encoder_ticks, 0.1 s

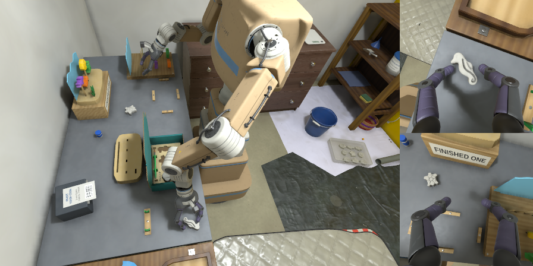R joints 9 15 -25 116 -12 -85 122, 443 -197 169, 59 1 -81, 13 -99 9, 60, tips 0 -39 146, 0 38 147. L joints 64 49 -116 69 -60 -26 -39, 296 579 20, -9 50 -86, 93 35 10, 48, tips 0 33 146, 0 -32 146. Torso joints 630. Base. Camera 361 814 926, -15 -58 -80, -98 17 7
2155,2214,1758,3371,1914,1076,3435,60,0,-39,146,0,38,147,2778,2602,730,2831,1363,1749,1599,48,0,33,146,0,-32,146,630,0,0,2048

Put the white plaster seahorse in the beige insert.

2156,2215,1758,3371,1914,1076,3436,60,0,-39,146,0,38,147,2778,2603,730,2833,1364,1747,1599,47,0,30,146,0,-29,146,630,0,0,2048
